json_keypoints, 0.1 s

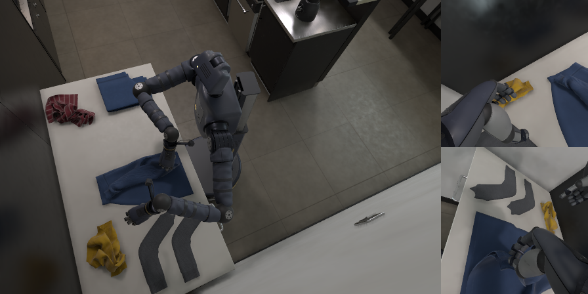R 311 194 917, 4 -17 -98, 35 93 -15, 0, tips 16 44 122, 20 58 126, 5 56 125, -13 51 122, -27 53 109. L 486 430 1003, 6 -16 -98, -98 -21 -2, 69, tips 15 -5 125, 22 -89 125, 4 -89 125, -12 -90 122, -27 -88 110. Base. Camera 311 707 2252, -20 -38 -90, -97 23 11
{"right": {"points": [306.4, 214.7, 1035.3, 307.2, 185.1, 918.5, 314.3, 203.6, 915.6], "thumb": [16.1, 43.7, 121.8], "index": [20.3, 57.8, 125.6], "middle": [4.9, 56.2, 124.8], "ring": [-12.5, 51.2, 122.0], "little": [-27.2, 53.0, 109.2]}, "left": {"points": [479.4, 449.3, 1120.7, 442.6, 420.4, 1001.5, 529.9, 438.8, 1003.5], "thumb": [15.0, -4.6, 124.7], "index": [21.5, -88.5, 125.5], "middle": [3.6, -89.3, 125.4], "ring": [-12.5, -89.8, 121.9], "little": [-26.7, -87.7, 109.6]}, "base": [0.0, 0.0, 0.000]}

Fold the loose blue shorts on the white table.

{"right": {"points": [312.8, 205.3, 1035.2, 312.7, 175.2, 918.6, 320.4, 193.4, 915.6], "thumb": [21.2, 77.7, 100.7], "index": [19.5, 33.0, 114.2], "middle": [5.0, 45.3, 119.0], "ring": [-12.3, 51.7, 121.4], "little": [-27.0, 53.0, 109.2]}, "left": {"points": [478.0, 450.3, 1120.3, 441.0, 421.4, 1001.2, 528.4, 439.8, 1003.1], "thumb": [15.0, -5.2, 124.7], "index": [21.5, -88.7, 125.5], "middle": [3.7, -88.7, 125.4], "ring": [-12.5, -90.0, 121.9], "little": [-27.5, -91.3, 108.2]}, "base": [0.0, 0.0, 0.030]}
